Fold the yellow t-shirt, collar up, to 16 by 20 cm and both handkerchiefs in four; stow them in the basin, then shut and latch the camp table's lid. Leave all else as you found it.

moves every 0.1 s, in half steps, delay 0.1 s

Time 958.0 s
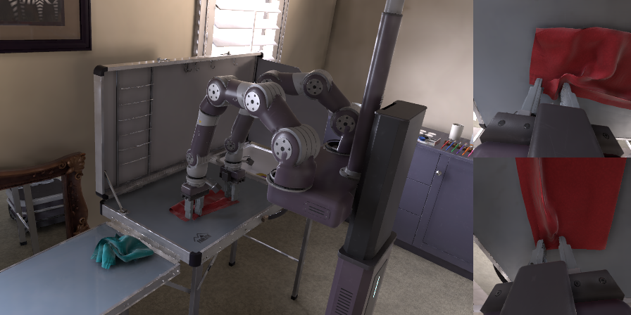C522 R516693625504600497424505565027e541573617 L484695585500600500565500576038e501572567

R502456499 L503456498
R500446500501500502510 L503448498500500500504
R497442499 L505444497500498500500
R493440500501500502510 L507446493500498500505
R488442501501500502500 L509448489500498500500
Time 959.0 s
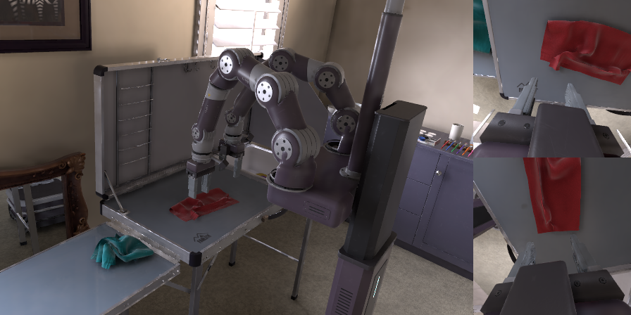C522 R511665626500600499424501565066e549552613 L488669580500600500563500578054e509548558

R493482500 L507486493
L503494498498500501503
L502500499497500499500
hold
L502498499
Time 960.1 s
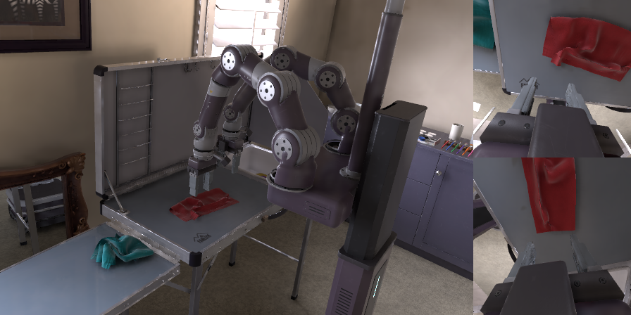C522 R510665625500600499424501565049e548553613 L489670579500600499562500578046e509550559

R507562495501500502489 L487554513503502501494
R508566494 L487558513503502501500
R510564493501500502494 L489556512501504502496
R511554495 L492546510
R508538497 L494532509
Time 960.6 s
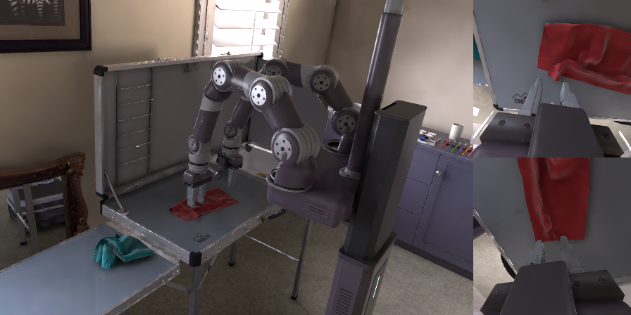C522 R511682624500600500424500565032e543565614 L485685583500600500564500577036e503563564

R505522497 L498518504
L501504502
hold
hold
R502502499 L502504499
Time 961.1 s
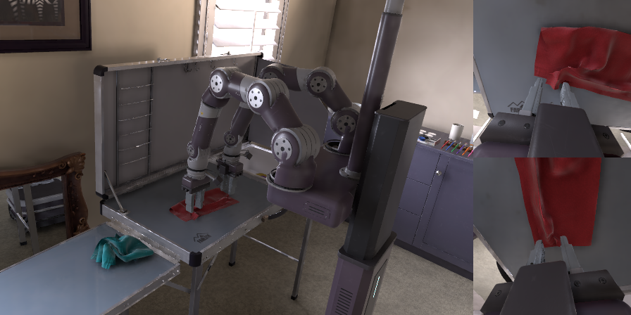C522 R512686624500600500424500565032e542567614 L485688584500600500564500577036e503566565

R500510500 L503510501
R500516500 L503516501
R502520499 L503520501
R501522497 L506522501
R501520497 L506520501
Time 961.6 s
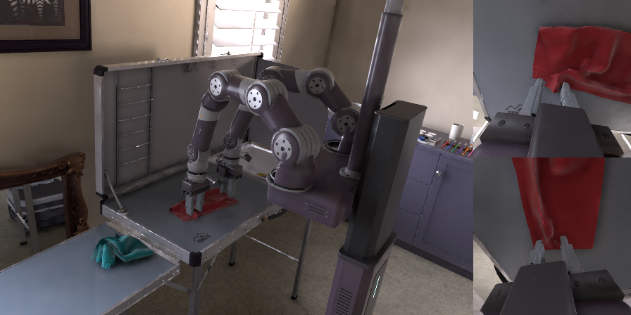C522 R512691624500600500424500565032e541572615 L485692584500600500564500577036e502570566

R501516497 L503516501
R502512499 L503512501
R502506499 L503506501
hold
hold
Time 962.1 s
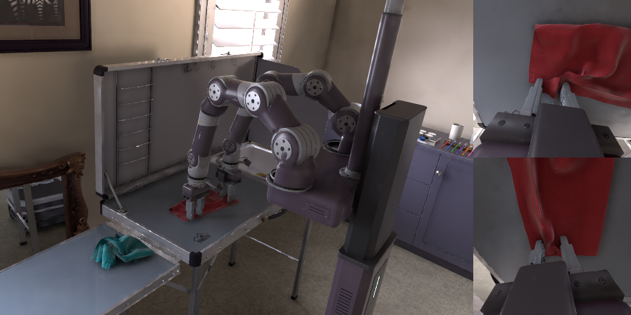C522 R511694623500600500424500565032e540574615 L486696585500600500564500577036e502573567

hold
R502498499500500500490 L502498499500500500488
hold
hold
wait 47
R500498500500500500490 L502498499500500500490
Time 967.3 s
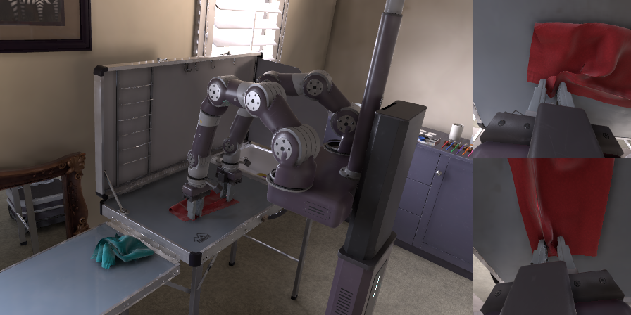C522 R512694623500600500424500565022e540574615 L486696585500600500564500577024e502573567

L502498499500500500490
R502498499500500500496 L500498500500500500497
hold
hold
hold
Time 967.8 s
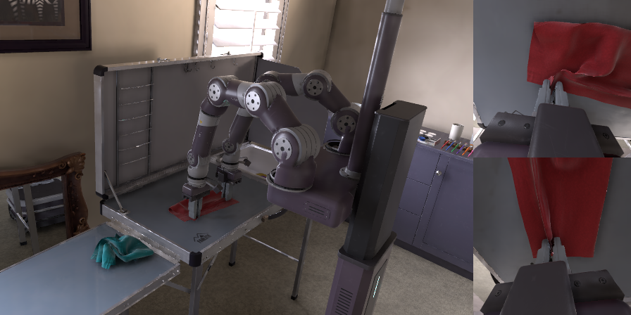C522 R511694623500600500424500565009e540574615 L485696585500600500564500577011e502573567

R503498501500500500495 L502498499500500500495
R503498501500500500495 L502498499500500500495
hold
L502500499
hold
hold
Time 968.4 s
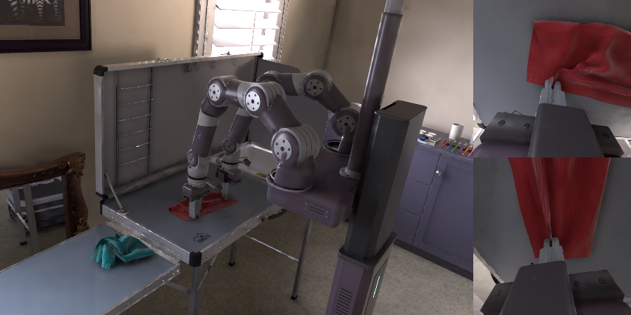C522 R511694623500600500424500565003e540574615 L486696585500600500564500576005e502573567

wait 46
R500488500 L500486500
R497476502 L498472504
R493464505 L493460507
R492456506 L491452511
R488456508 L487452513
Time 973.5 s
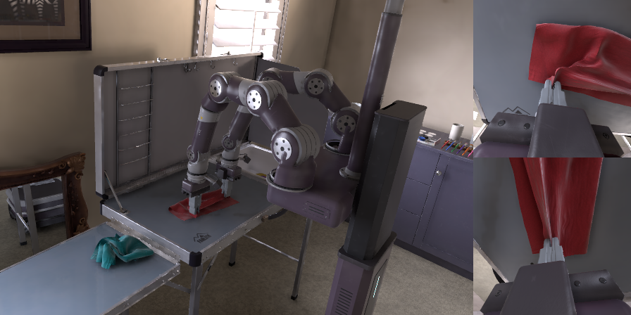C522 R510688624500600500424500565003e542569615 L484690586500600500564500576004e503567566

R485458513 L484452516
R481460515502500499500 L478454518
R478458518 L473456521
R476462519 L473460521
R478466520 L473462524
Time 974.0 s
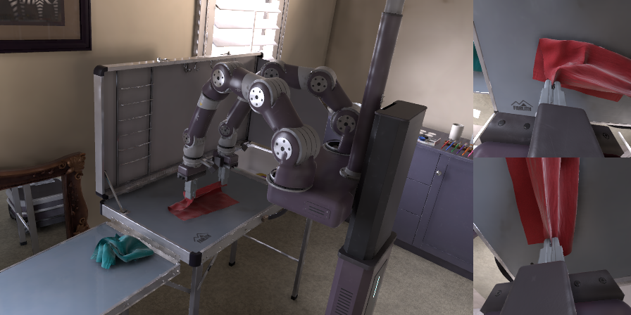C522 R505677628500600501424500565003e543563615 L478678591500600500564500576004e504560564

R476472521502500503500 L471466525502500503500
R473474524505500507500 L469468526505500507500
R471474525506500508500 L468470527506500508500
R471478525506500508500 L467474525506500508500
R473484521505500507500 L471480522503500508500
